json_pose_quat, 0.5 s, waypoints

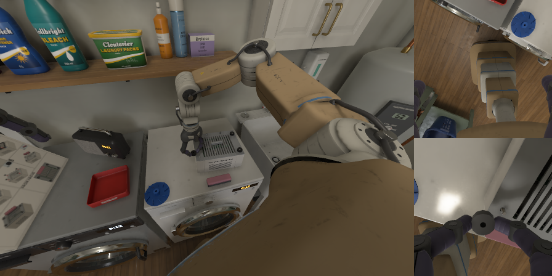R 404 -303 162, 0 0 -100, -20 -98 0, 19, tips 0 -18 145, 0 18 146. L 398 95 486, 0 0 -100, 0 -100 0, 126, tips 0 75 146, 0 -74 147. Base. Head -45 44. Camera 75 -60 647, 51 -51 -70, -71 -71 0
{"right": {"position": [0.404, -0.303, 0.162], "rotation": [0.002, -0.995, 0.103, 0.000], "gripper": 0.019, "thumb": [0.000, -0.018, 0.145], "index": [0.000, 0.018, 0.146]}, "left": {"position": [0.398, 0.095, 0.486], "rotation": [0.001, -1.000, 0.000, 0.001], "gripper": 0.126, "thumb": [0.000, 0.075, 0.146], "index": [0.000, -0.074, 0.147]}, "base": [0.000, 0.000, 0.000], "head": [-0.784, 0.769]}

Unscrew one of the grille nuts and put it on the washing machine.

{"right": {"position": [0.416, -0.259, 0.147], "rotation": [-0.001, -0.813, 0.582, 0.001], "gripper": 0.005, "thumb": [0.000, -0.004, 0.140], "index": [0.000, -0.003, 0.137]}}
